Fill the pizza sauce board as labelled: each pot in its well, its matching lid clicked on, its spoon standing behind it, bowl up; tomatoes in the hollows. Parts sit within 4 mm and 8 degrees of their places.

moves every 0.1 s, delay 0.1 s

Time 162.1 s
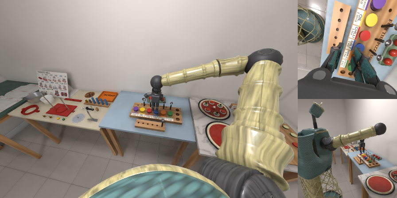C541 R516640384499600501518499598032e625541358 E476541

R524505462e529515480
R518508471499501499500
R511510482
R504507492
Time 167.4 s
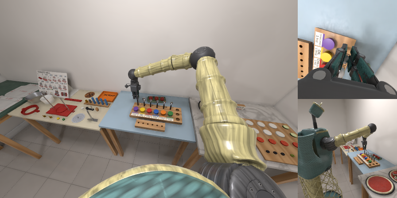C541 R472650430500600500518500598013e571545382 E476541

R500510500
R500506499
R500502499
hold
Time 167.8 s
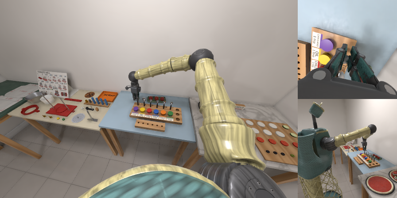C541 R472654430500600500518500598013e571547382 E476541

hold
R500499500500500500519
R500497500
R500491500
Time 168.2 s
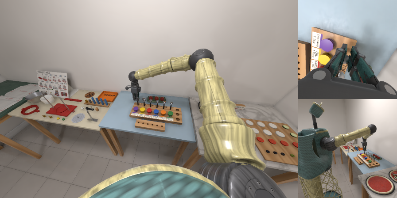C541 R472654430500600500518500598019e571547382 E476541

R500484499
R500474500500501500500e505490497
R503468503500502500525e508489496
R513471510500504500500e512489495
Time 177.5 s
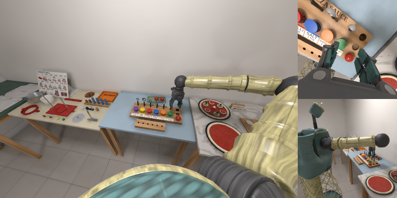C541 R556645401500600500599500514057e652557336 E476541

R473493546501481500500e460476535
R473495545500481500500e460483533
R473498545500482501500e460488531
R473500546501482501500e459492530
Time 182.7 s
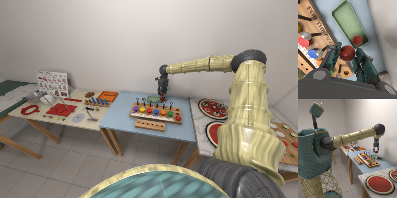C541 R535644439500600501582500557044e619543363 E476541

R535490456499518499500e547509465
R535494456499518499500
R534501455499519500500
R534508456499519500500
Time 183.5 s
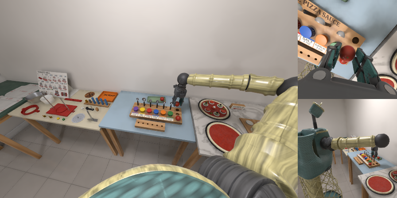C541 R564647403500600500600500504044e656561331 E476541

R505538491500513500500
R501526495500509500500
R499512498500505499500
R499503499
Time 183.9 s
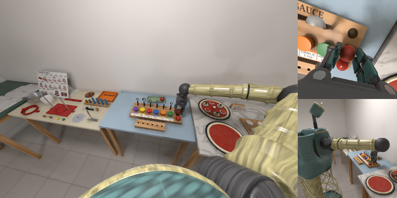C541 R567663398500600500599500484044e658566329 E476541

hold
hold
R500503500
R499506500
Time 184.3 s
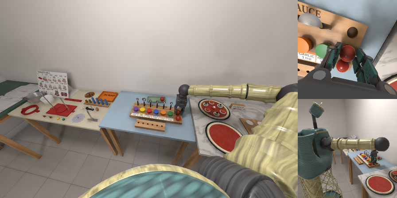C541 R568664398501600500598499482044e658566330 E476541

R498507499
R499507499
R500506499
R500503500
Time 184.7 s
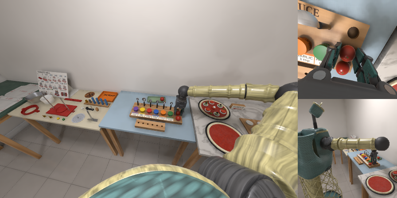C541 R567667398501600500598499482044e657565332 E476541

hold
hold
R500501499500500500508
hold
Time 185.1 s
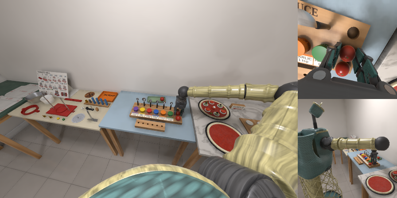C541 R567668399501600500598499482044e657565332 E476541

R499500500
R499499500
R499495500
R500489499
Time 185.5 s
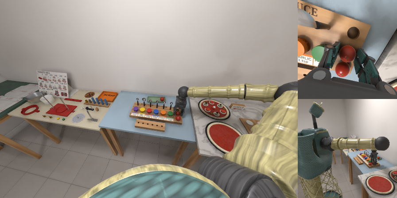C541 R568668398501600500598499482052e657565332 E476541

R500479500
R499469500
R497461502500500500505
R495455506
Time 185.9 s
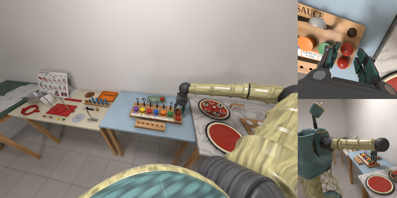C541 R567658399500600500598500482052e659566329 E476541

R491456515
R486464525e485476518
R481477534e475468528
R478492540
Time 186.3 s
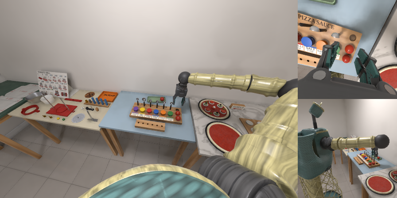C541 R563641407500600500598500482057e656560332 E476541

R476504542
R476513542
R478518541501500501500e461488534
R479521541e462495532
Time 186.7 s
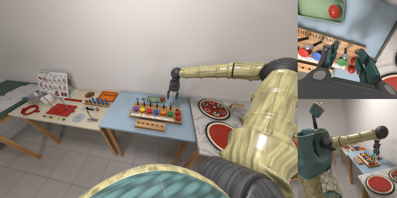C541 R553644425501600499598499482057e640547347 E476541

R479522540e461501532
R478521540e460504531
R479521539e461506528
R480521538e462509526
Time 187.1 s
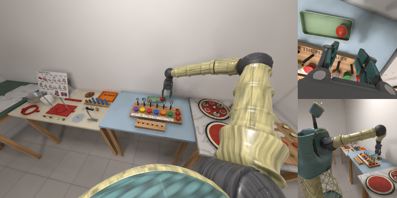C541 R544653442500600499598500482057e622546361 E476541

R484520530e469512521
R490519519
R496513509
R500505502
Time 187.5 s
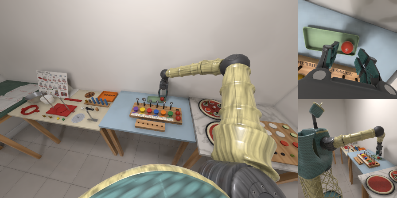C541 R538662453500600499598500482057e608550371 E476541

hold
R500500499
hold
R500506499
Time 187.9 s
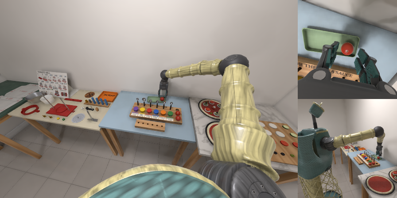C541 R538662454499600500598501482057e608551371 E476541

R500515498
R500523498
R499524499
R499518500
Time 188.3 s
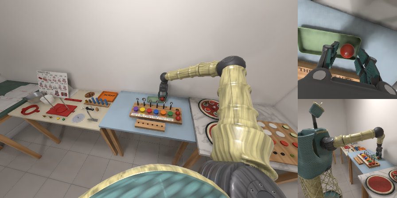C541 R538669453500600500598500482057e606553372 E476541

R500509499e500506501
Re502504500
hold
hold
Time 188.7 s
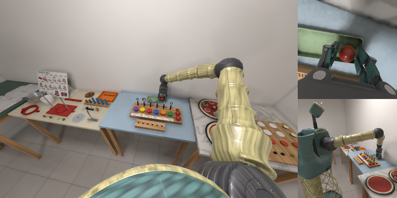C541 R538673453499600500598501482057e605555373 E476541

R500500500500500500485
hold
hold
R499500499
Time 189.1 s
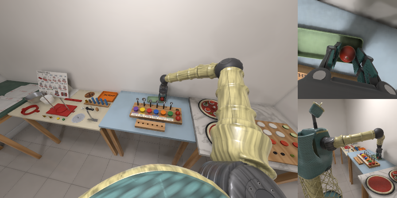C541 R538673453499600500598501482044e605556373 E476541

hold
hold
R500490499
R501480498
R504474493
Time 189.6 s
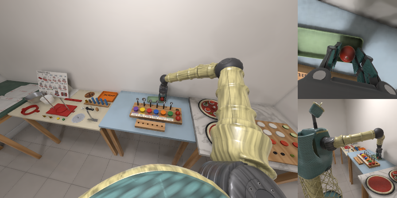C541 R538672453499600500598500482043e606555373 E476541

R509474487e519489488
R516474479e529489482
R522474471e537490476
R525473467e540491472
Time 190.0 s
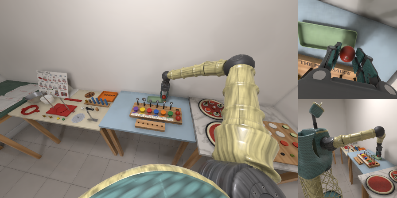C541 R542661448500600500598501482043e614549367 E476541

R526473465e542495469
R526472465e542498467
R527472465e541503466
R526472465e541508464
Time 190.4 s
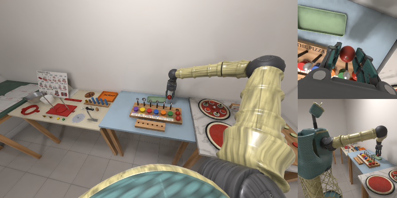C541 R553650434499600501598501482043e633547354 E476541

R526475466e539513464
R523485469e532517469
R519498474e526521475
R515518480
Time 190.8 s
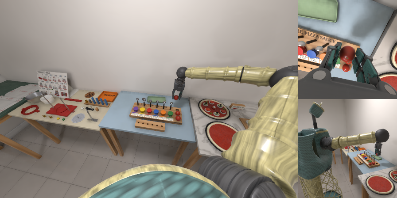C541 R564640420499600501598501482043e649552339 E476541

R512535485
R507544490
R503543494
R501535497
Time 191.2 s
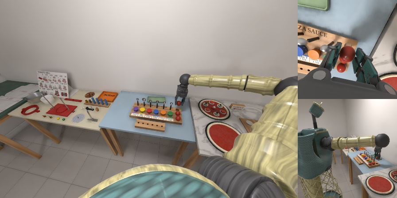C541 R569653413499600500598501482043e654560334 E476541

R500523498
R499511499
hold
hold
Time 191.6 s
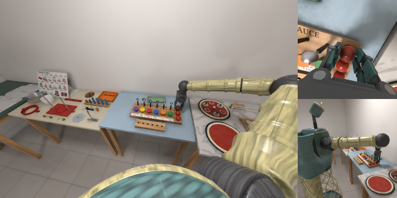C541 R570665412500600500598500482043e652560337 E476541

hold
hold
R500503499
R500506499
R499508500
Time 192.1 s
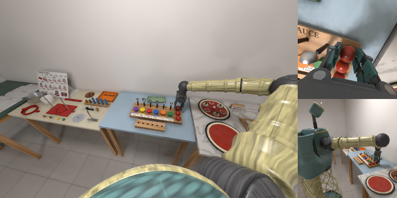C541 R570666412499600500598501482043e652560337 E476541

R499507500
R499505500
R500502499
Re501503499
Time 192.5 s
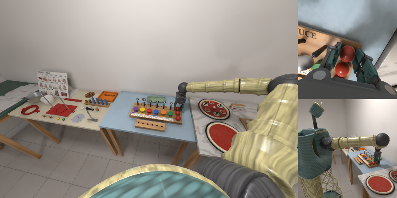C541 R570668412499600500598501482043e651560339 E476541

R499500499
hold
R499500499
R499500499500500500509
hold
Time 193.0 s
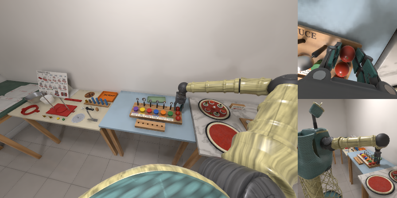C541 R570668412500600500598500482043e651560338 E476541

hold
hold
hold
hold
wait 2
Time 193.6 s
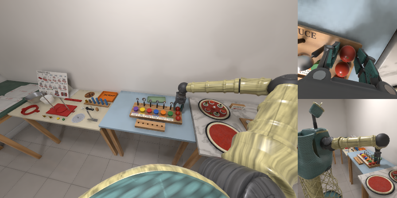C541 R570668412500600500598500482052e651560338 E476541

R500498500
R500494500
R500487499
R499476497
R499466494500500500508
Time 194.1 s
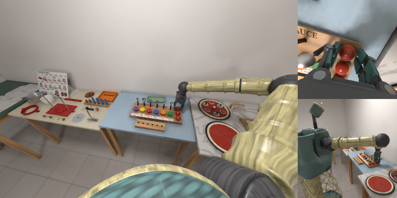C541 R570666412499600500598501482052e652560337 E476541

R499460485
R500459474
R500460466
R500463463
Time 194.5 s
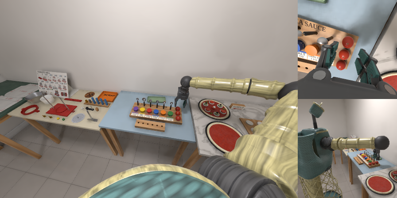C541 R570652408499600501598501482060e659564328 E476541

R500467464
R500472467
R499483475
R499494483
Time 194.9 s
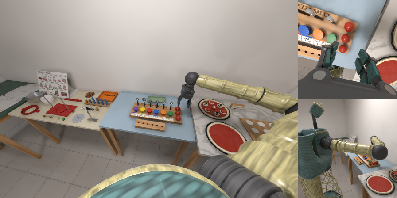C541 R571635391499600501598501482060e666578317 E476541

R499499491
hold
hold
hold
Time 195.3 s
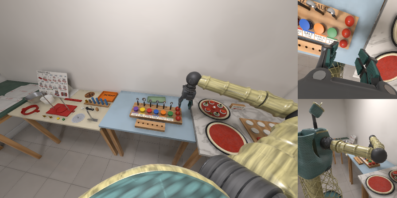C541 R570634387499600501598501482060e667582315 E476541

hold
hold
hold
hold
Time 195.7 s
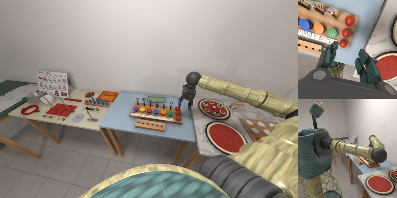C541 R570634387500600500598501482060e667582315 E476541

hold
hold
hold
hold
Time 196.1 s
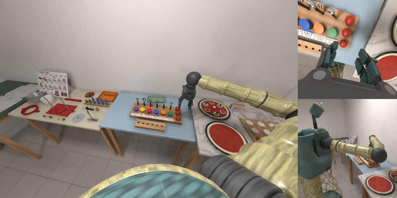C541 R570634387500600500598501482060e667582315 E476541

done
